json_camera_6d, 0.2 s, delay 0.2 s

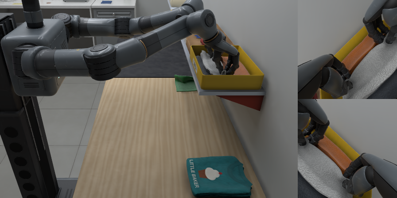R 278 -107 1013, 2 86 52, 99 -10 13, 3, tips 17 42 122, 25 60 125, 6 61 126, -13 54 121. L 277 -186 1154, 1 86 51, -98 -8 16, 2, tips 17 -41 122, 25 -59 125, 6 -59 125, -13 -52 121. Base. Camera 782, 0 -86 -51
{"right": {"position": [0.278, -0.107, 1.013], "rotation": [-0.163, -0.508, 0.846, 0.986, -0.104, 0.127], "gripper": 0.003, "thumb": [0.017, 0.042, 0.122], "index": [0.025, 0.060, 0.125], "middle": [0.006, 0.061, 0.126], "ring": [-0.013, 0.054, 0.121]}, "left": {"position": [0.277, -0.186, 1.154], "rotation": [-0.181, 0.507, -0.843, -0.983, -0.081, 0.162], "gripper": 0.002, "thumb": [0.017, -0.041, 0.122], "index": [0.025, -0.059, 0.125], "middle": [0.006, -0.059, 0.125], "ring": [-0.013, -0.052, 0.121]}, "base": [0.000, 0.000, 0.000]}

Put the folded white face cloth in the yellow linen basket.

{"right": {"position": [0.284, -0.108, 1.012], "rotation": [-0.163, -0.508, 0.846, 0.984, -0.150, 0.099], "gripper": 0.019, "thumb": [0.016, 0.027, 0.124], "index": [0.025, 0.063, 0.125], "middle": [0.006, 0.063, 0.124], "ring": [-0.014, 0.063, 0.121]}, "left": {"position": [0.283, -0.186, 1.154], "rotation": [-0.187, 0.506, -0.842, -0.980, -0.038, 0.195], "gripper": 0.018, "thumb": [0.017, -0.028, 0.124], "index": [0.025, -0.063, 0.124], "middle": [0.006, -0.063, 0.124], "ring": [-0.014, -0.063, 0.121]}, "base": [0.000, 0.000, 0.000]}
